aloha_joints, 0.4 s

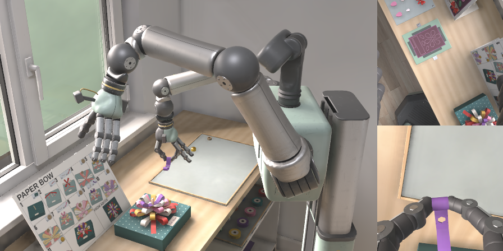R joints 84 77 -94 100 -84 -2 -58, 429 -482 111, -6 0 -100, -99 14 6, 10, tips 0 -15 144, 23 93 137, 0 13 146, -23 90 140. L joints 155 14 -132 86 -79 37 -94, 589 196 550, 37 23 -90, 52 -85 -1, 126, tips 0 76 145, 23 -74 147, 0 -74 147, -23 -74 147. Torso joints 729. Base. Camera 339 1317 1167, 0 -89 -45, -100 0 -1
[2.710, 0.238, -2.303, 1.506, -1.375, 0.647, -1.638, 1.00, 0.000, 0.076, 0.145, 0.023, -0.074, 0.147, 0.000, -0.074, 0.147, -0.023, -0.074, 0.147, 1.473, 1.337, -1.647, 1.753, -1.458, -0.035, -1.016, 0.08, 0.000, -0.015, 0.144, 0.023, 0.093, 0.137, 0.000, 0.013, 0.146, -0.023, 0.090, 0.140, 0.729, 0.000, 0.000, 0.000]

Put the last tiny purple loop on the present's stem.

[2.711, 0.236, -2.302, 1.501, -1.379, 0.650, -1.643, 1.00, 0.000, 0.076, 0.145, 0.023, -0.074, 0.147, 0.000, -0.074, 0.147, -0.023, -0.074, 0.147, 1.835, 1.111, -1.959, 1.898, -1.436, 0.091, -0.772, 0.00, 0.000, -0.012, 0.144, 0.023, 0.093, 0.137, 0.000, 0.008, 0.144, -0.023, 0.094, 0.136, 0.728, 0.000, 0.000, 0.000]
